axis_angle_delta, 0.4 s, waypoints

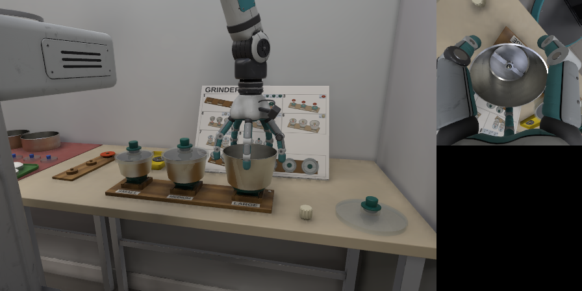R 445 -282 131, 0 0 -100, 26 97 0, 150, tips 0 -83 147, 79 -26 147, 49 67 147, -49 67 147, -79 -25 147. Base. Camera -237 -368 346, 93 23 -27, 24 -97 -1

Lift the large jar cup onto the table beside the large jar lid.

position: 0.0 0.0 0.0; gripper: 13.3; thumb: 0.0 0.7 0.0; index: -0.9 0.2 0.0; middle: -0.6 -0.8 0.0; ring: 0.6 -0.8 0.0; little: 0.7 0.2 0.0
base: 0.0 0.0 0.0
